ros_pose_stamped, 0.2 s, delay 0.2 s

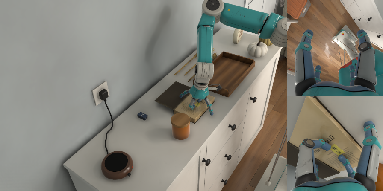R 334 -522 24, 0 -17 -99, 100 -1 0, 30, tips 0 -23 109, 85 0 117, 0 20 109, -85 0 117. L 415 -56 352, 0 0 -100, 0 -100 0, 126, tips 0 73 123, 73 0 123, 0 -73 123, -73 0 123. Camera 1233 -4 934, -57 -53 -63, -62 78 -9
right_pose: {position: {x: 0.3343, y: -0.5215, z: 0.0236}, orientation: {x: 0.710, y: 0.699, z: -0.062, w: 0.060}}
right_gripper: {position: 0.0297}
right_thumb: {thumb_x: 0.0000, thumb_y: -0.0226, thumb_z: 0.1087}
right_index: {index_x: 0.0846, index_y: 0.0000, index_z: 0.1167}
right_middle: {middle_x: 0.0000, middle_y: 0.0205, middle_z: 0.1086}
right_ring: {ring_x: -0.0846, ring_y: 0.0000, ring_z: 0.1167}
left_pose: {position: {x: 0.4147, y: -0.0564, z: 0.3524}, orientation: {x: 1.000, y: 0.000, z: -0.001, w: 0.000}}
left_gripper: {position: 0.1261}
left_thumb: {thumb_x: 0.0000, thumb_y: 0.0727, thumb_z: 0.1231}
left_index: {index_x: 0.0728, index_y: 0.0000, index_z: 0.1231}
left_middle: {middle_x: 0.0000, middle_y: -0.0728, middle_z: 0.1231}
left_ring: {ring_x: -0.0728, ring_y: 0.0000, ring_z: 0.1231}

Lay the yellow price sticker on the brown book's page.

right_pose: {position: {x: 0.3339, y: -0.5208, z: 0.0200}, orientation: {x: 0.710, y: 0.699, z: -0.062, w: 0.059}}
right_gripper: {position: 0.0404}
right_thumb: {thumb_x: 0.0000, thumb_y: -0.0276, thumb_z: 0.1108}
right_index: {index_x: 0.0856, index_y: 0.0000, index_z: 0.1165}
right_middle: {middle_x: 0.0000, middle_y: 0.0260, middle_z: 0.1103}
right_ring: {ring_x: -0.0856, ring_y: 0.0000, ring_z: 0.1165}
left_pose: {position: {x: 0.4150, y: -0.0568, z: 0.3525}, orientation: {x: 1.000, y: 0.000, z: 0.000, w: 0.000}}
